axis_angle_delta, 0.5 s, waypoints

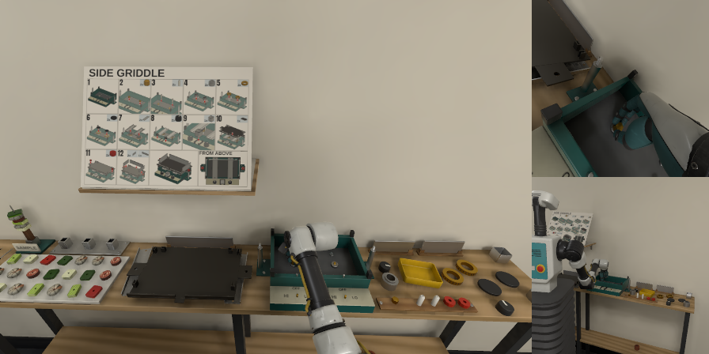R 614 -243 44, -1 1 -100, 99 15 0, 8, tips 11 35 124, 23 55 125, 6 61 126, -9 40 59, -21 39 54. Base. Head -13 28. Camera 88 -24 680, 85 -20 -49, -23 -97 0

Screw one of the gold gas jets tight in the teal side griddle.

position: 0.1 -0.1 0.1; rotation: -0.03 -0.01 -1.00 11.5; gripper: 0.0; thumb: 0.8 2.5 -1.0; index: -0.2 -0.9 -0.4; middle: 0.0 -1.6 -0.8; ring: 0.0 0.0 -0.1; little: 0.0 0.1 -0.2
base: -0.1 0.1 0.0
